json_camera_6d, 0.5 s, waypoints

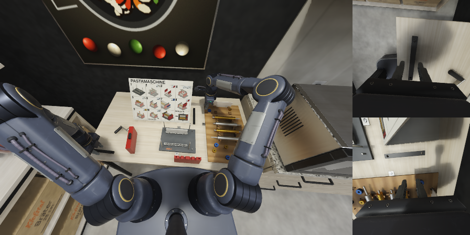R 210 -81 834, 0 58 82, 8 -82 57, 24. L -471 196 715, 0 58 82, 10 -81 57, 36. Base. Head -3 55. Camera 1595, 0 -57 -82
{"right": {"position": [0.210, -0.081, 0.834], "rotation": [-0.997, -0.068, 0.042, 0.079, -0.815, 0.574], "gripper": 0.024}, "left": {"position": [-0.471, 0.196, 0.715], "rotation": [-0.995, -0.080, 0.058, 0.099, -0.814, 0.572], "gripper": 0.036}, "base": [0.000, 0.000, 0.000], "head": [-0.060, 0.959]}

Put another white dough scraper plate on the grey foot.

{"right": {"position": [0.370, -0.139, 0.884], "rotation": [-0.997, -0.068, 0.043, 0.080, -0.818, 0.570], "gripper": 0.024}, "left": {"position": [-0.471, 0.196, 0.715], "rotation": [-0.995, -0.080, 0.058, 0.099, -0.814, 0.573], "gripper": 0.036}, "base": [0.000, 0.000, 0.000], "head": [-0.058, 0.958]}
